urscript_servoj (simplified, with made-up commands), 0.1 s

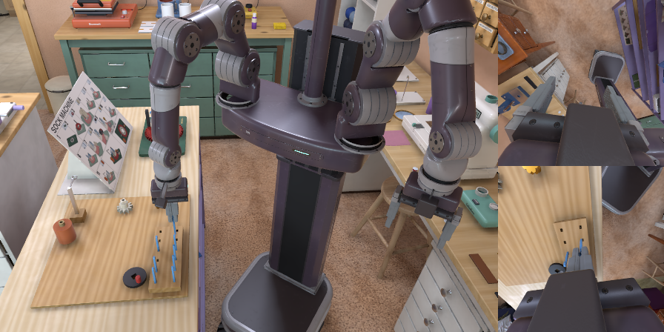R joints 3 25 56 91 1 8 137, 368 -204 940, 1 0 -100, -64 77 -1, 4. L joints 43 10 9 127 0 33 -43, 273 390 1153, 0 0 -100, 0 -100 0, 94. Torso joints 868. Base. Camera 924 372 1738, -68 -40 -62, -53 85 3
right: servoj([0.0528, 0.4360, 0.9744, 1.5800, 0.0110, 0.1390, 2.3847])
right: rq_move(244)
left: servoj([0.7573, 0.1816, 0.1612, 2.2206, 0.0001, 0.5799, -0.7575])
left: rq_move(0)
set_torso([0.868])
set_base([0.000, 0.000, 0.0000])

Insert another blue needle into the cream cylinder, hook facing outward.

right: servoj([0.1736, 0.3217, 0.9908, 1.6949, 0.0103, 0.1319, 2.1074])
right: rq_move(255)
left: servoj([0.7567, 0.1800, 0.1612, 2.2219, 0.0003, 0.5795, -0.7570])
set_base([0.000, 0.000, 0.0004])
